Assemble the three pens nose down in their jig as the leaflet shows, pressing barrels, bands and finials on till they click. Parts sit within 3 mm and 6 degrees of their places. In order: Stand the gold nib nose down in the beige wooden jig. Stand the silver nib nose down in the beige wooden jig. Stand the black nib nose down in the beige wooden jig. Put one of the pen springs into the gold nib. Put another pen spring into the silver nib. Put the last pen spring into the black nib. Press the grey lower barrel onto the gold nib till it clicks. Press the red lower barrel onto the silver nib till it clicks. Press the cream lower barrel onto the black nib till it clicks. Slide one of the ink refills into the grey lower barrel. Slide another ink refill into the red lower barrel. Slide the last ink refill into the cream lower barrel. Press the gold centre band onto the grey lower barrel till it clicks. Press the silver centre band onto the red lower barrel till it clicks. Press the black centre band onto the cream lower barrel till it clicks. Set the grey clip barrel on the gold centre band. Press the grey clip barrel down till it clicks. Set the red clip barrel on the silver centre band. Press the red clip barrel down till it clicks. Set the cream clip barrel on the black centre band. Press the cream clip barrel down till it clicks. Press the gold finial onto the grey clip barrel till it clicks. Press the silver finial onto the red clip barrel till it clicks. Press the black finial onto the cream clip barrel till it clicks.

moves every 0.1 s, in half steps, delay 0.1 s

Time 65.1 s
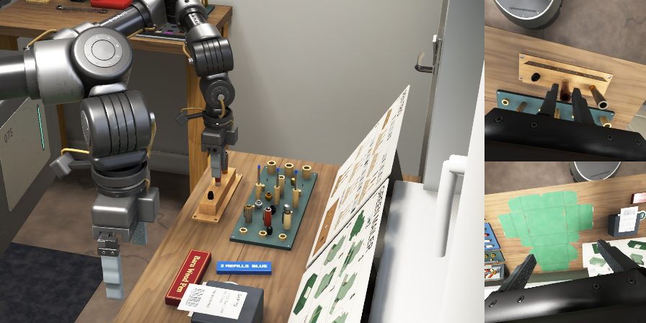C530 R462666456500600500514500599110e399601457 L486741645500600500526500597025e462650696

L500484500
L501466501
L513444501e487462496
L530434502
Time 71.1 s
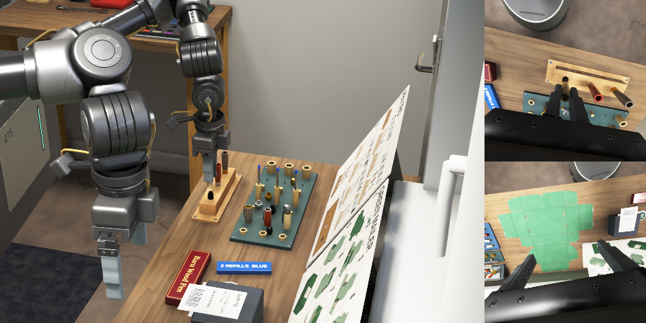C530 R462666456500600500514500599110e399601457 L482738630500600500526500597015e468644685

L501518501
L500516500e504504496
L500516500
L499520501
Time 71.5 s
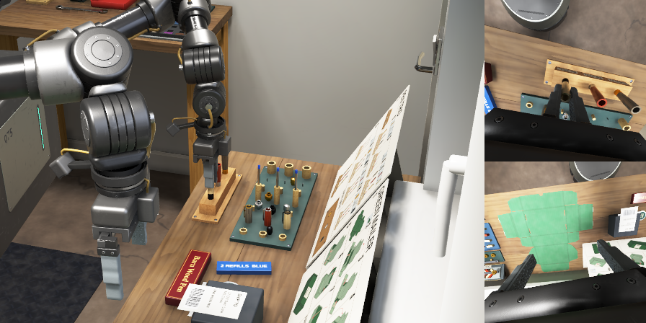C530 R462666456500600500514500599110e399601457 L483741630501600500526500597015e469645684

L499520501
hold
hold
L500502503
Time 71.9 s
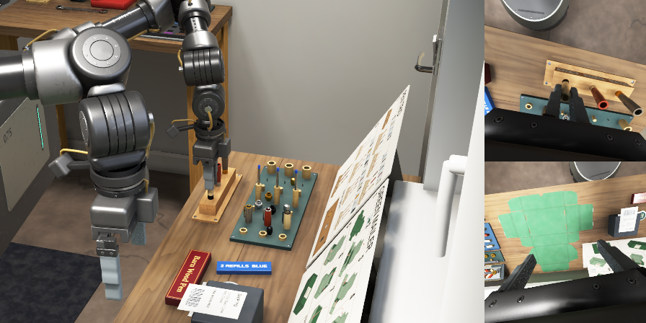C530 R462666456500600500514500599110e399601457 L482741630501600500526500597015e469646684

L499492501
L500490500
hold
hold
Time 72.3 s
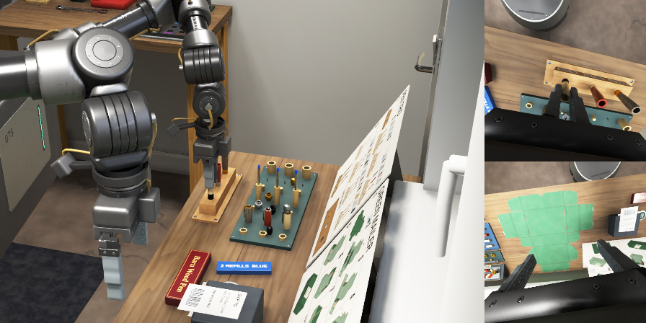C530 R462666456500600500514500599110e399601457 L482740631500600500526500597015e469645684

hold
hold
L500504500
L500506500
